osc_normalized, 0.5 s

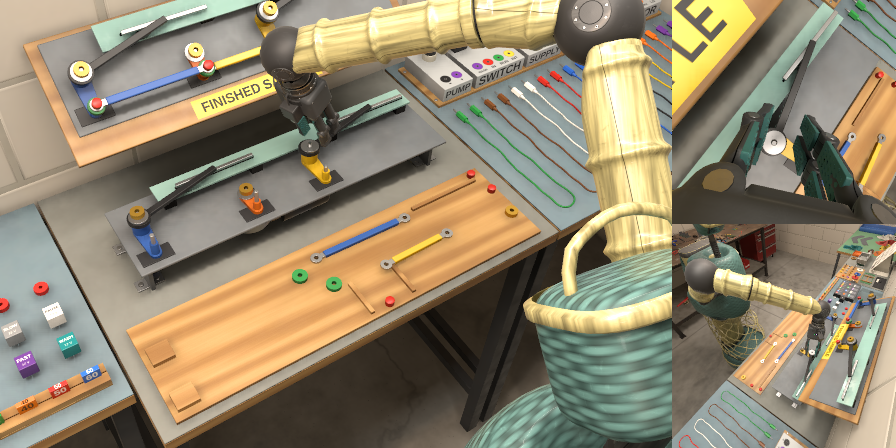R 854 -252 160, 10 -37 -93, -96 -27 0, 38. Camera -17 416 1120, 51 -42 -75, -61 -79 3

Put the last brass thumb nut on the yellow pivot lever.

[-0.481, -0.429, 0.036, 0.062, 0.126, 0.531, 0.33]
